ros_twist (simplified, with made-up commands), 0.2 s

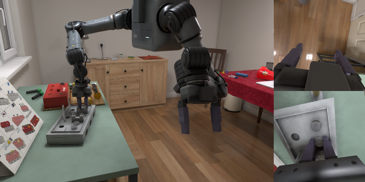R 399 -93 70, 0 0 -100, -90 44 0, 25. L 220 595 227, 16 41 -90, 98 -19 9, 94. Base. Camera 634 980 511, -45 -84 -31, -88 47 1

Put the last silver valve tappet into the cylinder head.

right_twist: {linear: {x: 0.002, y: -0.002, z: -0.026}, angular: {x: 0.00, y: 0.00, z: 0.00}}
right_gripper: {position: 0.019}
left_twist: {linear: {x: 0.000, y: 0.000, z: 0.000}, angular: {x: 0.00, y: 0.00, z: 0.00}}
left_gripper: {position: 0.094}
cmd_vel: {linear: {x: 0.000, y: 0.000}, angular: {z: 0.00}}
